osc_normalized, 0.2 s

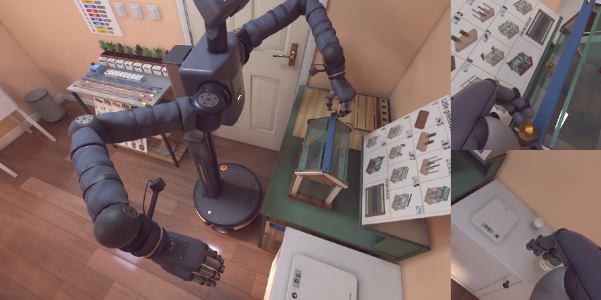R 161 -620 358, 0 0 -100, 100 0 0, 96, tips 15 -12 123, 21 106 124, 4 106 125, -13 107 122, -28 104 102. L 509 51 283, 1 -3 -100, -69 73 -3, 32, tips 15 -23 124, 24 -70 125, 6 -71 125, -10 -40 66, -22 -39 59. Base. Camera 299 -697 913, -22 57 -79, 96 27 -8

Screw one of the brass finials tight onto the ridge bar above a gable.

[0.000, 0.000, 0.000, 0.000, 0.000, 0.000, -1.00, 0.000, 0.000, 0.000, 0.000, 0.000, 0.000, 0.000, 0.000, 0.000, 0.000, 0.000, 0.000, 0.000, 0.000, 0.000, 0.000, -0.003, 0.002, -0.002, -0.005, 0.446, 0.33, 0.000, 0.000, 0.000, 0.000, 0.000, 0.000, 0.000, 0.000, 0.000, 0.000, 0.000, 0.000, 0.000, 0.000, 0.000, 0.000, 0.000, 0.000]
